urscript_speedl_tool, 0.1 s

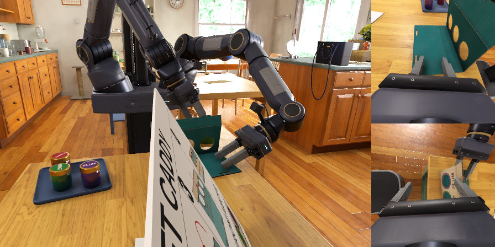R 37 238 749, 49 87 -7, 34 -27 -90, 110. L 105 314 629, -85 50 -18, -21 0 98, 45. Camera 1131, 0 32 95, 100 -1 0

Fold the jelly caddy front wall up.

speedl(in_tool([-0.064, 0.083, 0.150, 0.15, -0.08, 0.06]), a=5) # right
rq_move(0) # right
speedl(in_tool([-0.006, -0.004, -0.001, 0.00, 0.00, 0.00]), a=5) # left
rq_move(151) # left
